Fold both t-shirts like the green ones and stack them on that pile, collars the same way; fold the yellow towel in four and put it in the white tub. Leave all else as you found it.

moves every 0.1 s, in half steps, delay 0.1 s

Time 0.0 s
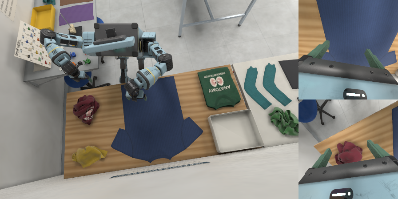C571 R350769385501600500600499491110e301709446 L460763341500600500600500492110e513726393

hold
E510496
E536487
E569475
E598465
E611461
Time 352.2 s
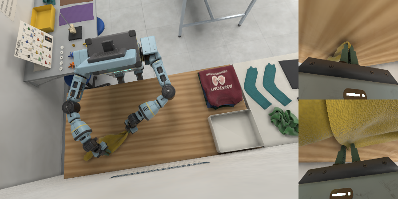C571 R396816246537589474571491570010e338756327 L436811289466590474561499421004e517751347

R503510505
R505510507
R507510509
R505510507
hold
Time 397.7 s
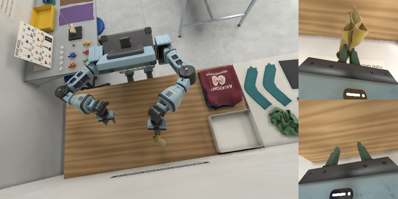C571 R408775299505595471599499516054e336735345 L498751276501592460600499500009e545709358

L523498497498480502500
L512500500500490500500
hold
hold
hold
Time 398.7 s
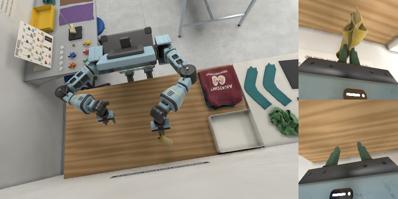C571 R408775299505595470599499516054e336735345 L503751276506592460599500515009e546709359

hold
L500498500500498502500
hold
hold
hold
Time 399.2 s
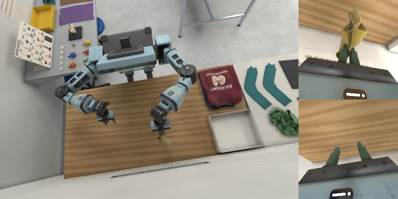C571 R408775299505595470599499516054e336735345 L503751276506592460599500515009e546709359

hold
hold
hold
hold
hold
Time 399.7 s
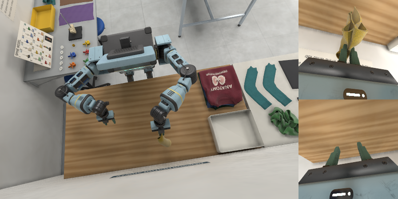C571 R408775299505595470599499516054e336735345 L503751276506592460599500515009e546709359

hold
hold
hold
hold
hold
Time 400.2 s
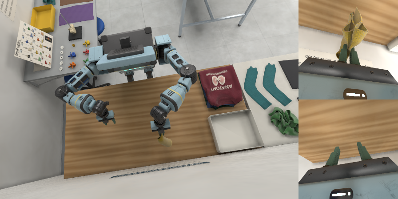C571 R408775299505595470599499516054e336735345 L503751276506592460599500515009e546709359

hold
hold
hold
hold
hold
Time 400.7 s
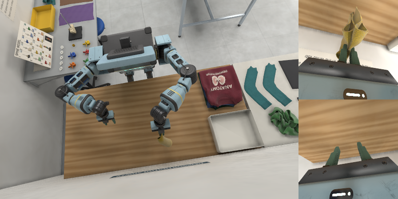C571 R408775299505595470599499516054e336735345 L503751276506592460599500515009e546709359

hold
B500502500
B500506500
B500509500
B500513500
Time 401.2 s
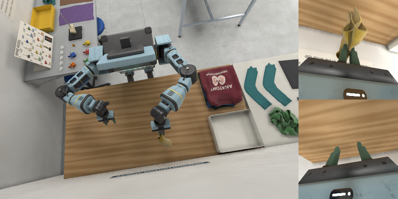C571 R409775299505595471599499516054e337735346 L504751276506592460599500515009e547709359

B500516500
B500520500
B500523500
B500525500
B500528500
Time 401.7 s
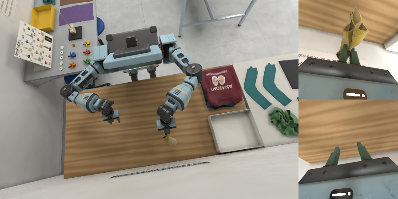C571 R418775301505595471599499516054e346735347 L513751277506592460599500515009e556709360

B501530500
B501532500
B500534500
B500536500
B500537500
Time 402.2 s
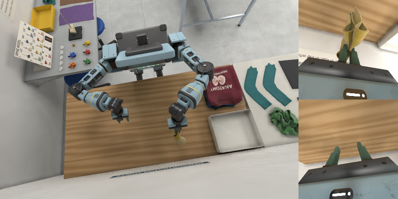C571 R435775303505595471599499516054e363735349 L530751279506592460599500515009e573709363

L500500500 B500538500
B500538500
B500539500
B500539500
B501538500
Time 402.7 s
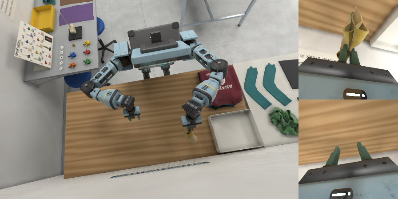C571 R456775306505595471599499516054e383735352 L551751283506592460599500515009e593709366

B501537500
B500536500
B500535500
B500534500
B500531500
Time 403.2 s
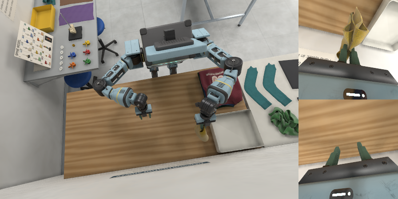C571 R476775309505595470599499516054e403735355 L571751285506592460599500515009e613709369

B500529500
B500526500
B500524500
B500521500
B500518500
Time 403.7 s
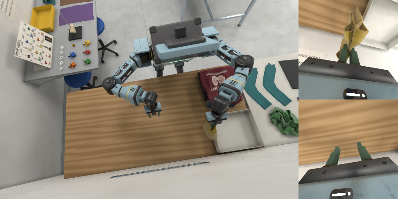C571 R491775311505595470599500516054e419735357 L586751288506592460599500515009e629709371

B500514500
B500511500
B500507500
B501504500
hold
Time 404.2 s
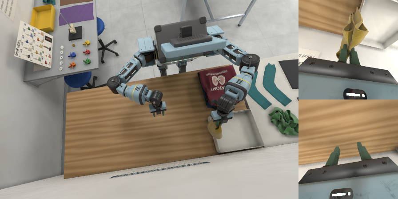C571 R498775312505595470599500516054e426735358 L593751289506592460599500515009e636709372

hold
hold
hold
hold
hold
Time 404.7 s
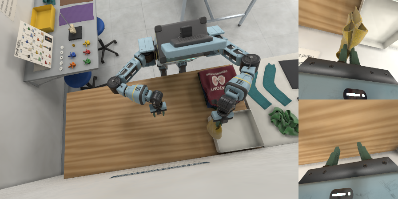C571 R498775312505595470599499516054e426735358 L593751289506592460599500515009e636709372

hold
hold
hold
hold
hold
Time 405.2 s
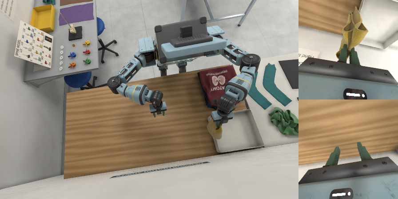C571 R499775312505595470599499516054e426735358 L593751289506592460599500515009e636709372

L504498501
L521494497
L543488494498498500500
L568484492
L584480492496500499500
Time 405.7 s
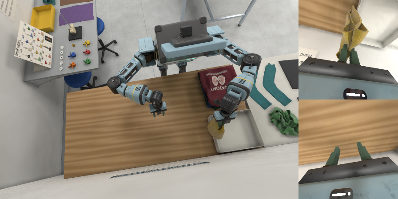C571 R498775312505595470599499516054e426735358 L598750288506591460599500515009e639709373

L590484491496500499500e541500524
L590490491496498499500
L592494494496498497500
L592500496
L593504498498498500500
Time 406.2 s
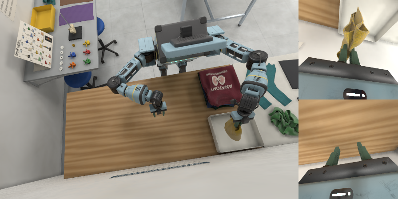C571 R499775312505595470599499516054e426735358 L622746286507590457599500515009e649711379

L595508502498498500500e537512526
L594510504496498499500e536510528
L590510505e533512525
L588516505498500500500
L586520505
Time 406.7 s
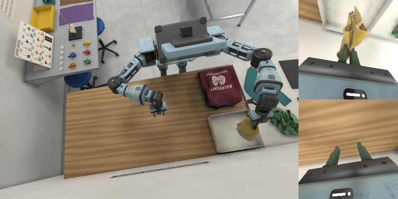C571 R499775312505595470599499516054e426735358 L647748286507589455599500516009e659715385

L586534509
L583544510
L573556509
L556564506500498498500e518524515
L532558505501498496500
